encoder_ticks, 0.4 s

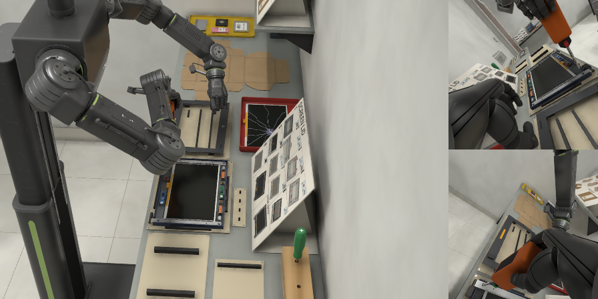R joints 50 1 -95 106 31 -63 32, 259 204 215, -1 1 -100, 23 97 1, 36, tips 12 20 104, 17 69 107, 2 68 107, -11 69 102, -23 68 92. L joints 33 63 -68 68 140 -59 -112, 406 342 121, 1 -26 -97, -18 95 -26, 17, tips 14 -19 90, 14 -61 92, 6 -36 63, -8 -34 55, -18 -33 50. Torso joints 926. Base. Camera 497 -1325 1340, -2 77 -64, 100 5 2
2617,2056,963,3255,2406,1335,2413,36,12,20,104,17,69,107,2,68,107,-11,69,102,-23,68,92,2419,2763,1274,2827,3646,1375,773,17,14,-19,90,14,-61,92,6,-36,63,-8,-34,55,-18,-33,50,926,0,0,2048

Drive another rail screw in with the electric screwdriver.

2611,2050,957,3243,2398,1339,2413,20,11,53,89,18,60,106,3,50,102,-10,63,102,-23,68,92,2419,2763,1274,2828,3646,1375,772,18,14,-19,90,14,-61,91,6,-36,63,-8,-34,55,-18,-33,50,926,0,0,2048
